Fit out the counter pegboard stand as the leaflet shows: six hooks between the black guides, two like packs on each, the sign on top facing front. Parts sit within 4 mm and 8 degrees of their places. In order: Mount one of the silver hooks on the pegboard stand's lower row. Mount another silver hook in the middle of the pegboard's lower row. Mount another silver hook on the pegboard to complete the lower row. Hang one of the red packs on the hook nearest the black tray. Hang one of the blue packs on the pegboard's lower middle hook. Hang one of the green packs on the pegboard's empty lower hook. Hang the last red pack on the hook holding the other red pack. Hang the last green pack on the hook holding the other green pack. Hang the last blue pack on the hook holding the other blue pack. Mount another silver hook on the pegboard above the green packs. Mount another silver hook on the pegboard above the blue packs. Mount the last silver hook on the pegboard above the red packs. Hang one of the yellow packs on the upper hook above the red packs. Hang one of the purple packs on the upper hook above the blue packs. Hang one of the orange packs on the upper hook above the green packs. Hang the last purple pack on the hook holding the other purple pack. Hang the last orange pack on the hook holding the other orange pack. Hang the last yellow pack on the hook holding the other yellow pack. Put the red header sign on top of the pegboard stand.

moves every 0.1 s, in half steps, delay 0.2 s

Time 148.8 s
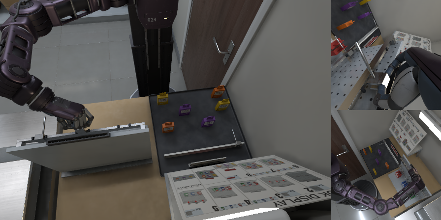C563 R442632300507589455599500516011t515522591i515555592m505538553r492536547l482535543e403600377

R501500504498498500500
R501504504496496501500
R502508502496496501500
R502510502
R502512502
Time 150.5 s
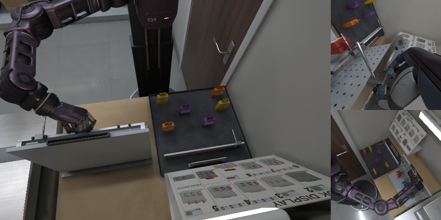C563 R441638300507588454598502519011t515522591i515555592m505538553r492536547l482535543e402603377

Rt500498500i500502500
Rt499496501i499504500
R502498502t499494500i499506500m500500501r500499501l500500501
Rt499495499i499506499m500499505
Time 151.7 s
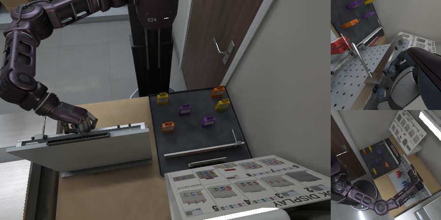C563 R441638300507588454598502519019t514518591i514562591m505536562r492533554l482533549e402603377

hold
R503498504
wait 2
R500482512
R500466524
R496454543
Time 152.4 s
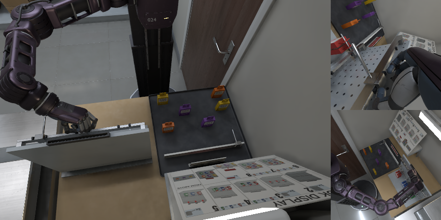C563 R441638300507589454598502519019t514518591i514562592m505536562r492533556l482533550e402603377

R498456557
R519466560
R548478552500500498500e481490525
R582490539
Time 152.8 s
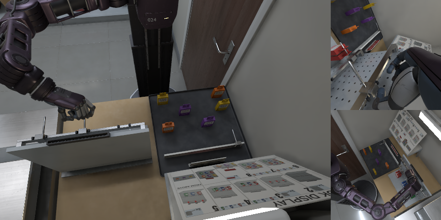C563 R442629310507588454598502519019t514518591i514562592m505536562r492533556l482533550e396601384

R605498529
R617500523500500500500
R619500523
R615500526498500498500e536478467
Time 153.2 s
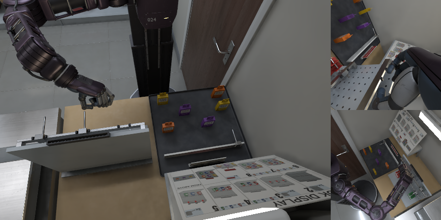C563 R460628316507588454598501518019t514518591i514562592m505536562r492533556l482533550e398599383

R615500526
R617500525
R615506526
R613520526
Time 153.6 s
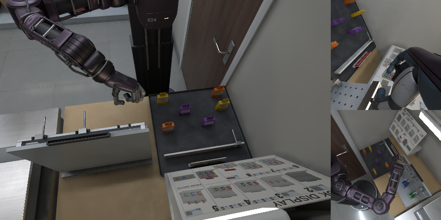C563 R483628320508588453598501518019t514518591i514562592m505536562r492533556l482533550e406595375

R609534525e561484461
R604548523498502498500
R598556524
R597564524
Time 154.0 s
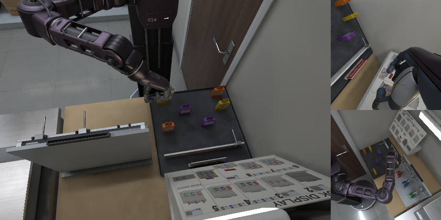C563 R504634325508588453598501518019t514518591i514562592m505536562r492533556l482533550e419592367

R596564522
R596564522
R596564522
R594566523e589534475
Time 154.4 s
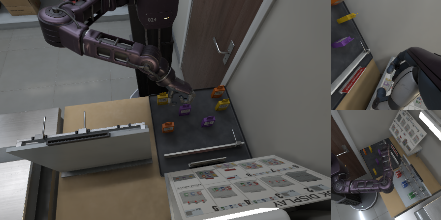C563 R523647329508588452599501517019t514518591i514562592m505536562r492533556l482533550e434595359

R594566523498500498500
R594564523
R596564522
R596564520
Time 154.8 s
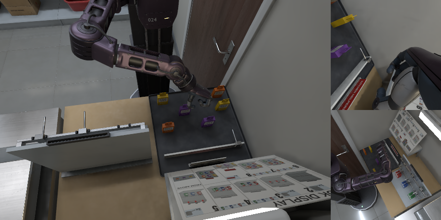C563 R540658332508587452598500517019t514518591i514562592m505536562r492533556l482533550e448600356

R596564520498502500500
R590560519
R584556520496502499500e584546520
R565546515e568538520
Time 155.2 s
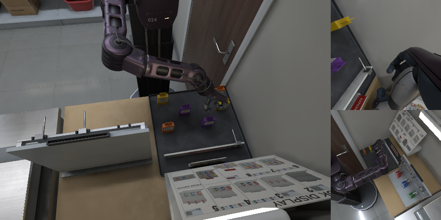C563 R560672337508587452599500517019t514518591i514562592m505536562r492533556l482533550e471614356

R544530510e547536517
R523514505e524526511
hold
hold
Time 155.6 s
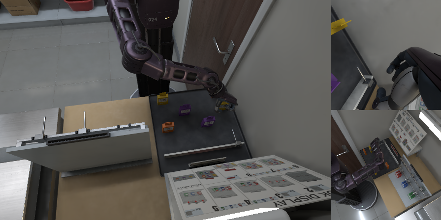C563 R570679339508587451599500516019t514518591i514562592m505536562r492533556l482533550e480619359

hold
hold
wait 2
R498500500
hold
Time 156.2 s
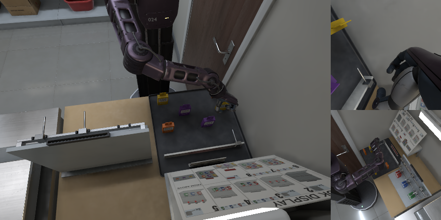C563 R571679339508587451599500516019t514518591i514562592m505536562r492533556l482533550e481621360

R498500502
hold
hold
hold
B503503500
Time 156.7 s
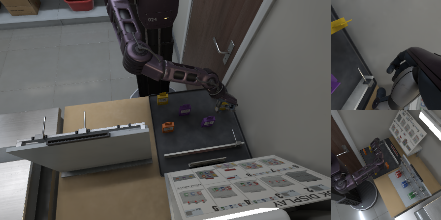C563 R570680339508587451599500516019t514518591i514562592m505536562r492533556l482533550e481621359

B512511500
B523522500
B532531500
B534533500
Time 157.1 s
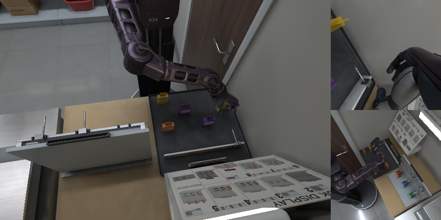C563 R574679336509586450599499516019t514518591i514562592m505536562r492533556l482533550e486621356

B531529500
B521520500
hold
hold
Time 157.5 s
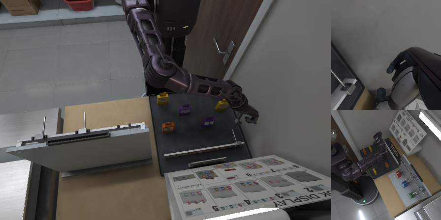C563 R592680324508587451599501516019t514518591i514562592m505536562r492533556l482533550e501621346

hold
hold
hold
hold
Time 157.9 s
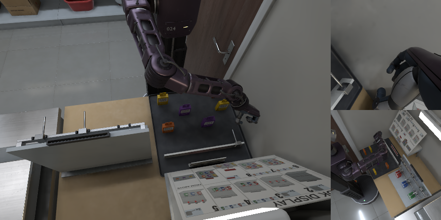C563 R589679326508586450599500516019t514518591i514562592m505536562r492533556l482533550e501621346

hold
hold
R499500504t500498500i500501500
R500514500e503522504
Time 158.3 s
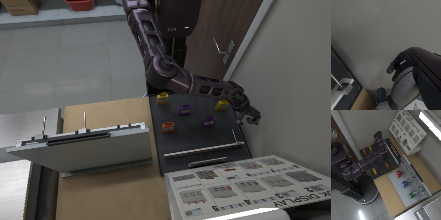C563 R590680325508587451599500516019t514518591i514562592m505536562r492533556l482533550e501621346

R503530495e499540508
R503552490e502564516
R504566485e505574523
R504576485e511580531
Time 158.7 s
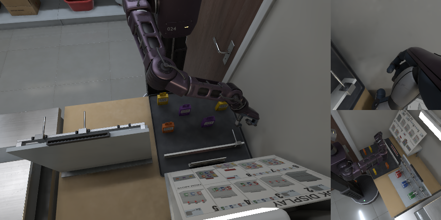C563 R590683324508587451599500516021t514516591i514563592m505536562r492533556l482533550e501624346

R504572487e513570532
R503558492e512550527
R501538494e509532519
R500520498
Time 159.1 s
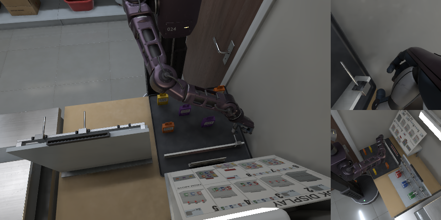C563 R591699321508587451599500516021t514516591i514563592m505536562r492533556l482533550e504641353

hold
hold
hold
R503510493
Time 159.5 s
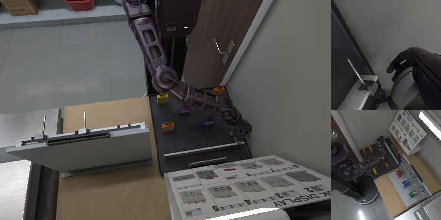C563 R591702320508587451599500516021t514516591i514563592m505536562r492533556l482533550e504643354

R504522485
R507530481
R507532481
R506528485
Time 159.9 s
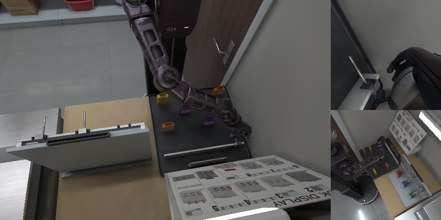C563 R592705318508587451599500516021t514516591i514563592m505536562r492533556l482533550e507644356

R502522488
R503516490
R501514492
R502508498
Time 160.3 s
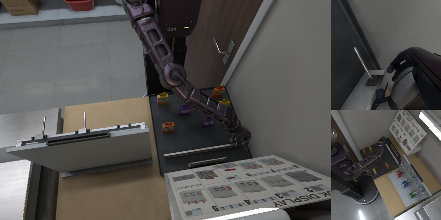C563 R592710315508587451599500516021t514516591i514563592m505536562r492533556l482533550e512645359

hold
R500502500
Rt500505500i500495500
hold
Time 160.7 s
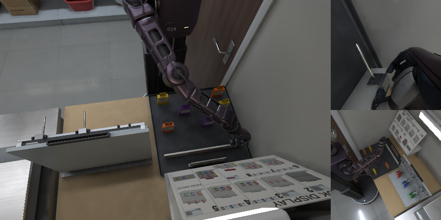C563 R592711314508587451599500516021t514516591i514562591m505536562r492533556l482533550e514646361

hold
Ri500495500
Rt500502500
Ri500495500
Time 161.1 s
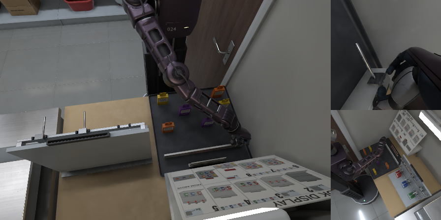C563 R593711314508587451599500516014t514521590i514558591m505536562r492533556l482533550e515646362

Rt501503500i500500501
Rt500501499i500498499
Rt500506497i501493497m500500498r500500498l500500498
Rt501510496i502489495m500500497
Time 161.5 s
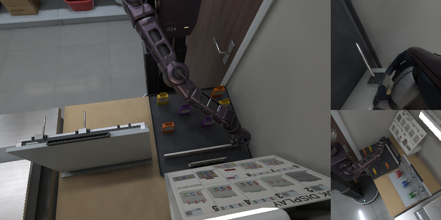C563 R593711314508587451599500516012t514522590i514556591m505536562r492533556l482533550e515646362

Rt501511496i502489495r500500497l501500498
Rt501512496i502488495m500500497l501500498
Rm500500497r500500498
Ri502487495r500500498l500500498
Rm500500497r500500498l500500498
